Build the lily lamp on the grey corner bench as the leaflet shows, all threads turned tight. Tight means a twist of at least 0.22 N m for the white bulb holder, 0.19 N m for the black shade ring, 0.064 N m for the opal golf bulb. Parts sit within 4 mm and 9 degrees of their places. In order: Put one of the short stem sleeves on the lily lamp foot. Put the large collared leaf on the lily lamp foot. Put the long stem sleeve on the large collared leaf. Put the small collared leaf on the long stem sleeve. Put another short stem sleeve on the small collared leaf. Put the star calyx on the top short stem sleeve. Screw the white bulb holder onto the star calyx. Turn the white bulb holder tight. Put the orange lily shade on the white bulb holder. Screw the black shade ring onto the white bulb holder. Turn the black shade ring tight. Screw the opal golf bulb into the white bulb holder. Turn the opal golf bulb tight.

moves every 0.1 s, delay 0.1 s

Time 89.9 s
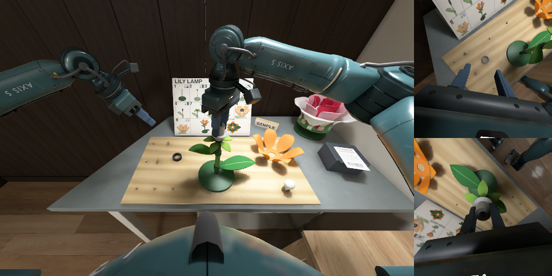C542 R508567332499600500439500421029e578528308 L449569352537588530564499423055e379536281 E500542

R499505501500502500500
R499505501500512499500
R500505501500525500500
R500505501499541500500
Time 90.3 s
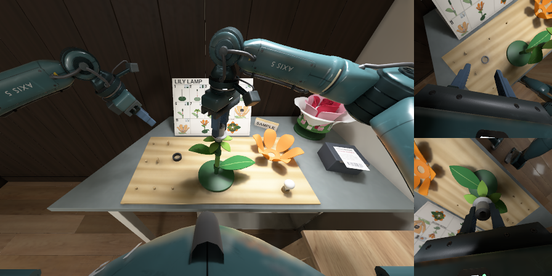C542 R508568332499600501434500425029e578529309 L449569352537588530564499423055e379536281 E500542

R501505501499554500500
R501505501499560500500e501495499
R501505501499562500500e502492498
R501505500499562500500
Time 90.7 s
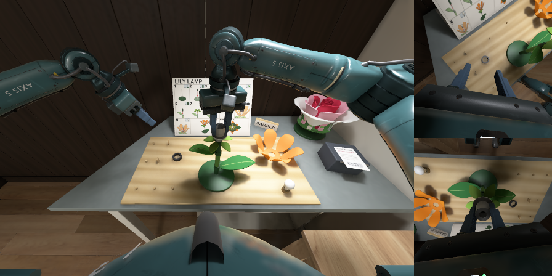C542 R508568332500600501401500486029e579527308 L449569352537588530564499423055e379536281 E500542

R501504500499562500500
R501504500499562500500
R501504499499562500500
R501504499500562501500
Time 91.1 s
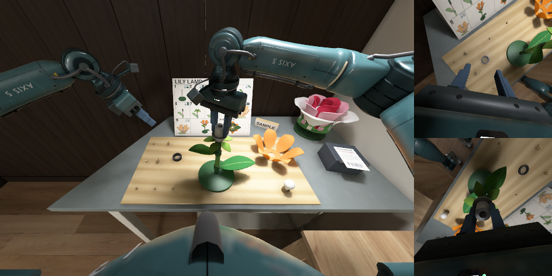C542 R509568332501600501426500568029e579524307 L449569352537588530564499423055e379536281 E500542

R501504499500562501500
R501504498500562501500e502492497
R500504498500562501500
R500504498500562501500
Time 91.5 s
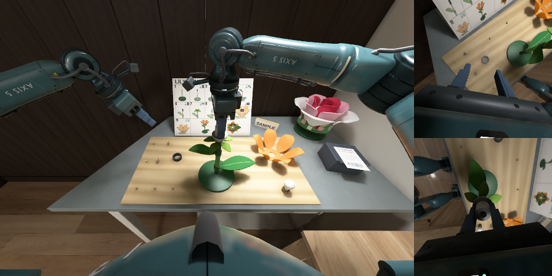C542 R509568331501600501517499599029e579519306 L449569352537588530564499423055e379536281 E500542

R500504498500562501500
R499503498500562500500
R499503498500561500500
R499503498500562500500e500488496
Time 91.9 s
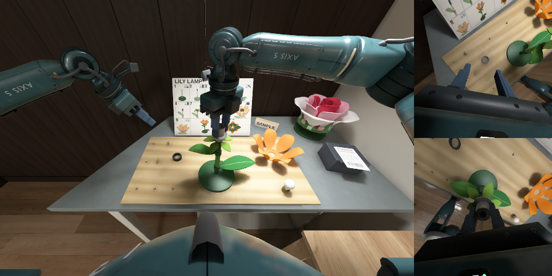C542 R509568331501600500581499558029e579517305 L449569352537588530564499423055e379536281 E500542

R498503498500562500500
R498503499500562500500
R498503499500561500500
R498503499500561500500
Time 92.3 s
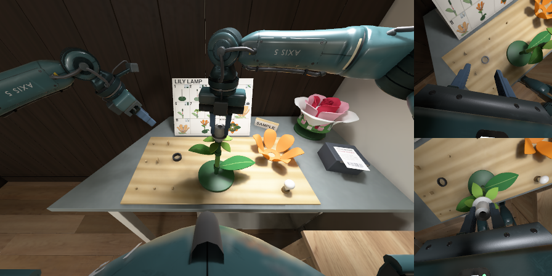C542 R508568331500600500593499463029e578512304 L449569352537588530564499423055e379536281 E500542

R497503500500560500500
R498503500500549500500
R498503500500536500500
R498503500500520500500
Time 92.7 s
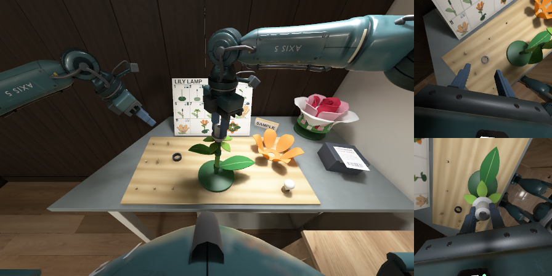C542 R508568331500600500542500409029e577509303 L449569352537588530564499423055e379536281 E500542

hold
hold
hold
R498501500500500500511
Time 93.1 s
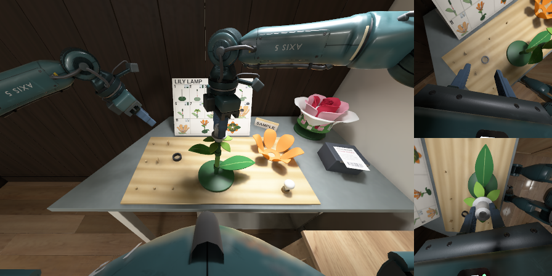C542 R508568332500600500531500405029e577508302 L449569352537588530564499423055e379536281 E500542

R499500500
hold
hold
hold
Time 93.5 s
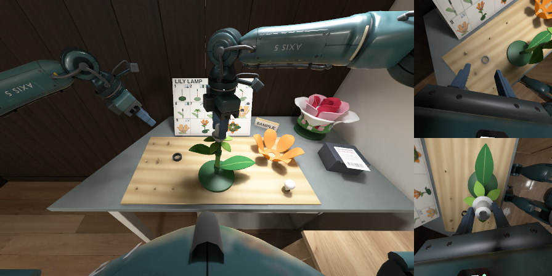C542 R508568331500600500531500405040e577508302 L449569352537588530564499423055e379536281 E500542

hold
hold
R500500500500489500500
R500500500500477500500
R500500500500461500500
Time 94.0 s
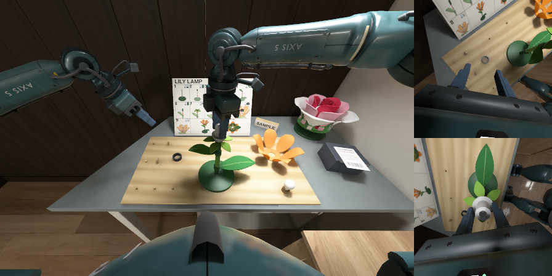C542 R508568331500600500541500409040e577509303 L449569352537588530564499423055e379536281 E500542

R500501500500448500500e502508503
R500501499500442500500
R500500499500441500500
R501500499500441500500
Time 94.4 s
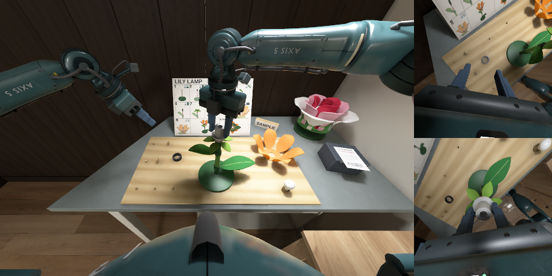C542 R508568331500600500592499460040e578513304 L449569352537588530564499423055e379536281 E500542

R501500500500441501500
R501500500500441500500
R501500500500441500500
R500500500500441500500e500506502
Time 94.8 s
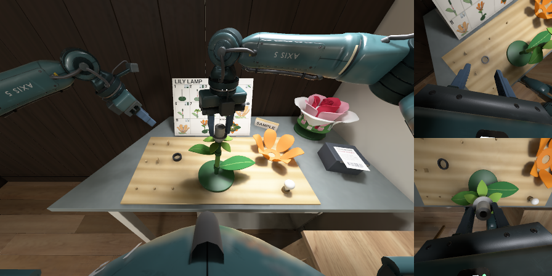C542 R508568331501600500594500533040e579517305 L449569352537588530564499423055e379536281 E500542

R501501500500440500500
R501500500500440500500
R501500501500441500500
R500500501500441500500
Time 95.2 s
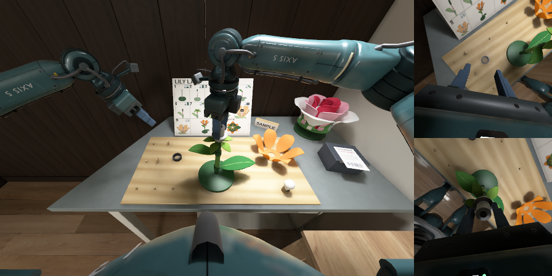C542 R509568331501600500536500593040e579520306 L449569352537588530564499423055e379536281 E500542

R500500501500441500500
R500501501500441500500
R500500501500441500500e500505501
R500500501500440500500
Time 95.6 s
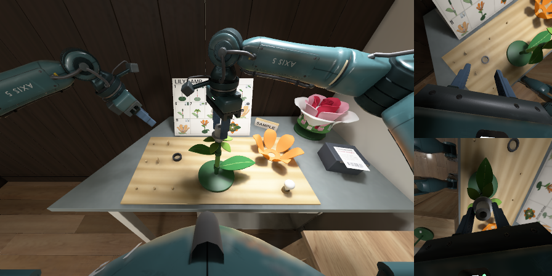C542 R509568332501600501453500588040e579524307 L449569352537588530564499423055e379536281 E500542

R499500501500441500500
R499500501500441500500
R499500500500442500500
R499500500500453500500
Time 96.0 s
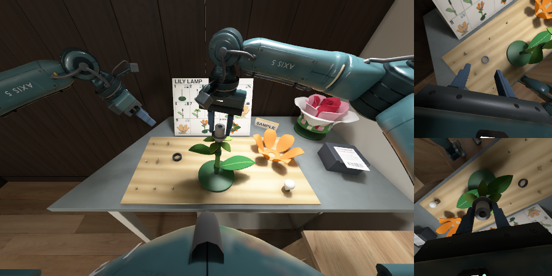C542 R508568332500600501401500512040e579527308 L449569352537588530564499423055e379536281 E500542

R499501500500467500500
R499500500500483500500
hold
hold
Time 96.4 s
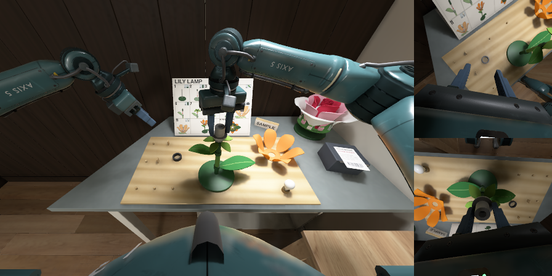C542 R508568332500600501404500472040e578528308 L449569352537588530564499423055e379536281 E500542

hold
hold
R501500501500500500481
hold
hold
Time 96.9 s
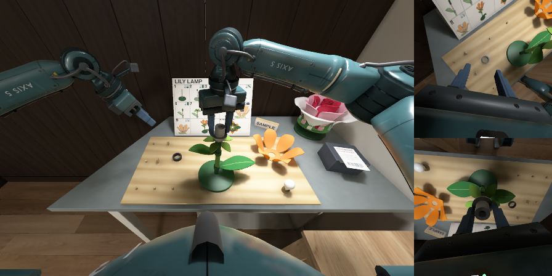C542 R508568332500600501404500471030e578528308 L449569352537588530564499423055e379536281 E500542

hold
R500501500500502500500
R500501500499512499500
R501501500499526499500e499493499
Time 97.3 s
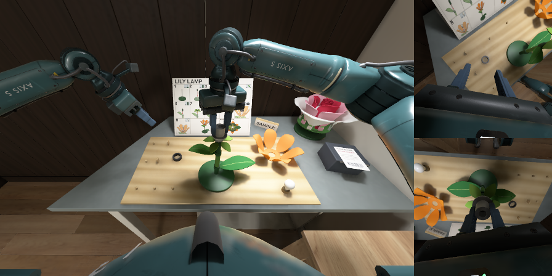C542 R508568332500600501403500474029e578528308 L449569352537588530564499423055e379536281 E500542

R501501500499542500500
R501501499499554500500
R501501499499560500500
R500501499499561500500
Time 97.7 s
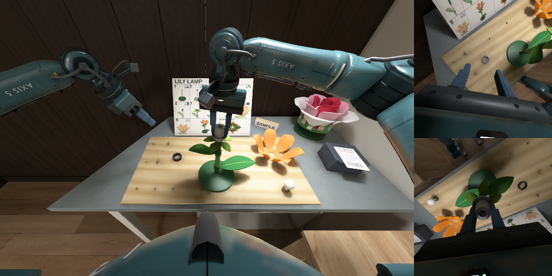C542 R509568332501600501412500547029e579525307 L449569352537588530564499423055e379536281 E500542

R500501499499561500500
R500501499499561501500
R500501499499561501500
R499501499499562501500e502491497
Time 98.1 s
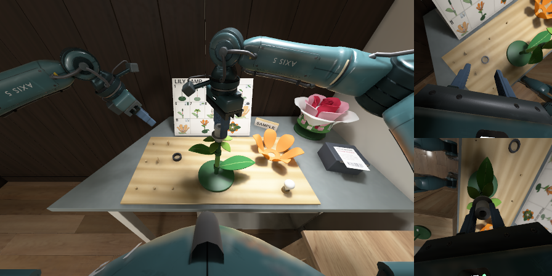C542 R509568332501600500470500595029e579523307 L449569352537588530564499423055e379536281 E500542

R499501499500562501500
R498501499500561501500
R498500500500561501500
R498500500500561501500
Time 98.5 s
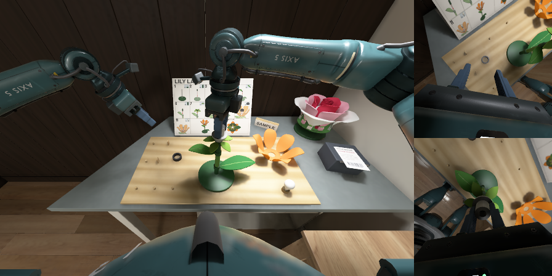C542 R509568331501600500555499584029e579519306 L449569352537588530564499423055e379536281 E500542

R498500500500562501500
R498500501501562501500e500488496
R498500501501561501500
R498500501501561500500
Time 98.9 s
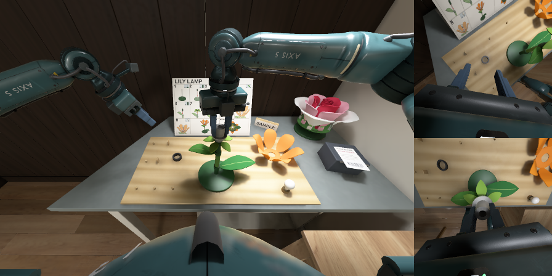C542 R508569331500600500600500499029e579514305 L449569352537588530564499423055e379536281 E500542

R498500501501562500500
R499500502501559500500
R499500502501548500500
R499500501501535500500e497490497
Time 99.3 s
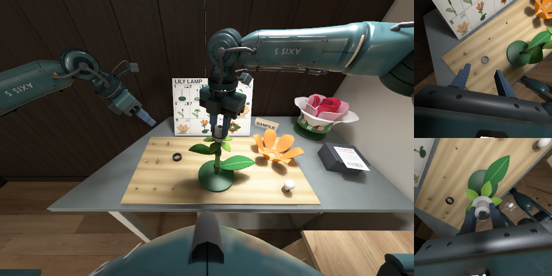C542 R508569331500600500573500432029e578512304 L449569352537588530564499423055e379536281 E500542

R499500501501519500500
R500500501501507500500
hold
hold
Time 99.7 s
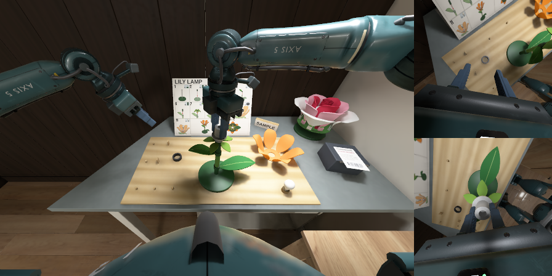C542 R508569331500600500554500416029e577509303 L449569352537588530564499423055e379536281 E500542

R500500501501500500511
hold
R500500500
hold
R500500499500493500500
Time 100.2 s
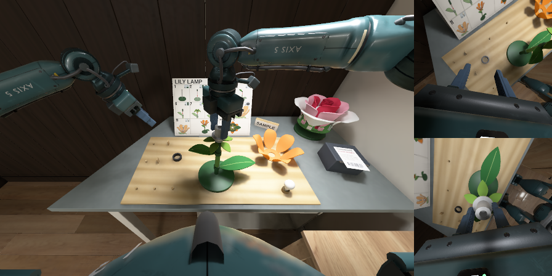C542 R508569331500600501554500416040e577509303 L449569352537588530564499423055e379536281 E500542

R500500500500482500500
R501501500500467500500
R501500500500452500500
R501500500500442500500
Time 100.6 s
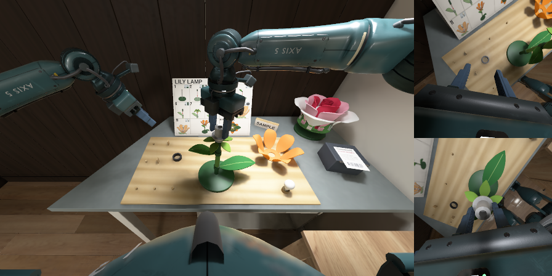C542 R508569331500600501579500439040e578512304 L449569352537588530564499423055e379536281 E500542

R501500500500439500500
R502500501500439500500
R501500501500439500500
R501501501500439500500e501507502
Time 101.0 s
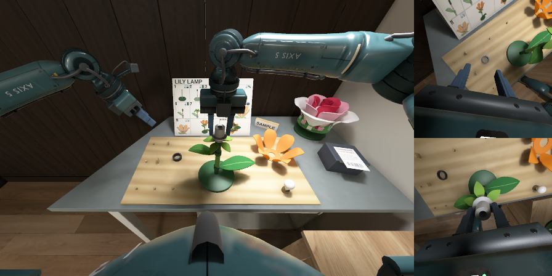C542 R508569331500600500599500511040e579516305 L449569352537588530564499423055e379536281 E500542

R501500500501439500500
R501500501501439500500
R500500501500439500500
R500501501500439500500
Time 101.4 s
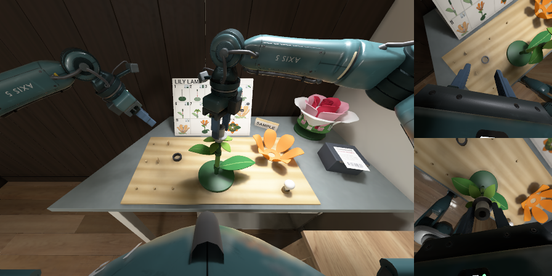C542 R509569331500600501554500584040e580519306 L449569352537588530564499423055e379536281 E500542

R500500501500438500500
R500500500500439500500
R500500501500439500500
R499500501500439500500
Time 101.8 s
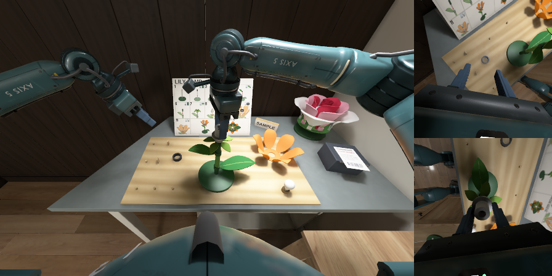C542 R509569332500600500459500591040e579524307 L449569352537588530564499423055e379536281 E500542

R499500501500439500500e498503501
R499500500500439500500
R499500500500439500500
R499500500500445500500
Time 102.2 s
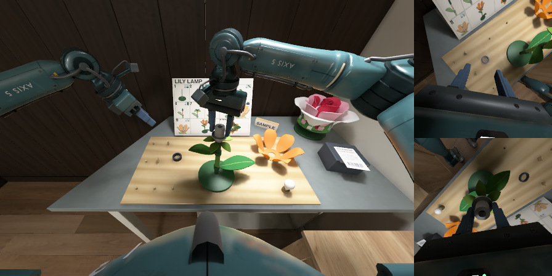C542 R509568332500600500407500536040e579525308 L449569352537588530564499423055e379536281 E500542

R499500500500457500500
R500500500500473500500
R500500500500488500500
hold
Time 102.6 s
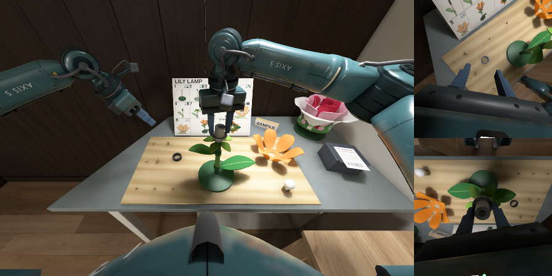C542 R508568332500600500404500472040e578528308 L449569352537588530564499423055e379536281 E500542

hold
R500500500500500500481
hold
hold
hold
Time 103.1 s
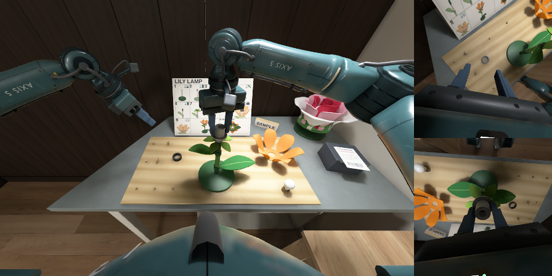C542 R508568332500600500404500472029e578528308 L449569352537588530564499423055e379536281 E500542

R500500500500502500500
R500500500501512500500
R501500500501525500500
R501500500501542500490
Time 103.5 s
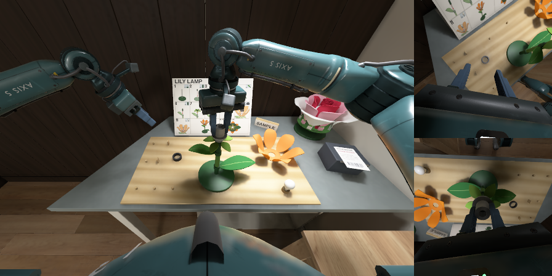C542 R508568332500600500402500478028e578528308 L449569352537588530564499423055e379536281 E500542

R501500500500554499500
R501501500500560499500e501491498
R501501500500561499500
R501501499500561499500
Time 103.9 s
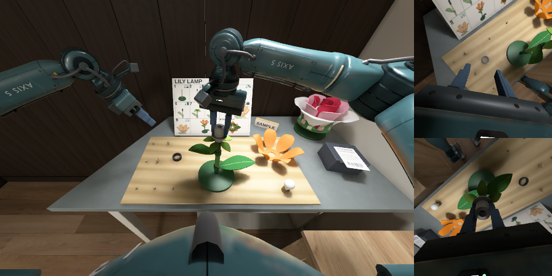C542 R509569332500600500417500556028e579525308 L449569352537588530564499423055e379536281 E500542

R500501499500562499500
R500500499500561499500
R500501499500561500500
R499500500500562500500e499490498
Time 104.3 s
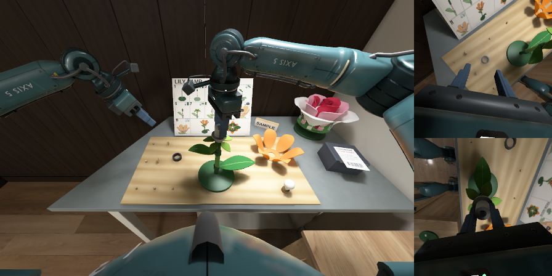C542 R509569332500600500480500598028e579523307 L449569352537588530564499423055e379536281 E500542

R499500500499561500500
R499500500499561500500
R498500500499561500500
R498500500499562500500
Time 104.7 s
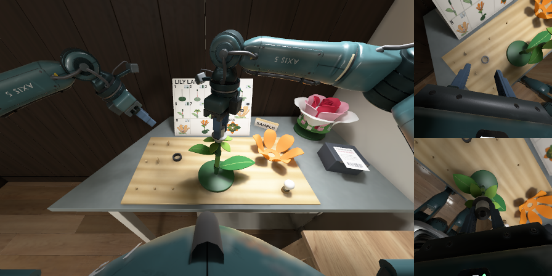C542 R509569331500600500563500577028e580520306 L449569352537588530564499423055e379536281 E500542

R498500501500562500500e498488496
R498500501500561500500
R498500502500561501500
R498500502500562501500
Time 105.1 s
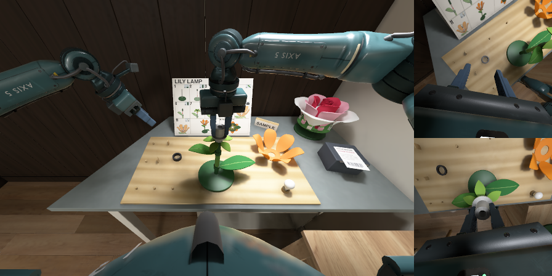C542 R508569331501600500600499500028e579515305 L449569352537588530564499423055e379536281 E500542

R498500502500560501500
R499500502500549501500
R499500502500535501500
R499500502500520501500
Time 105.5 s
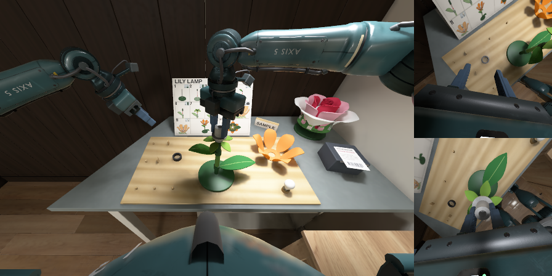C542 R508569331501600500564500423028e578511303 L449569352537588530564499423055e379536281 E500542

hold
hold
hold
R500500501500499501512
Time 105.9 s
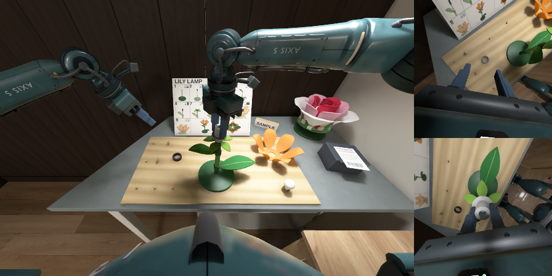C542 R508569331501600500554500416028e577510303 L449569352537588530564499423055e379536281 E500542

Re500497499
hold
hold
R500500499500494500500
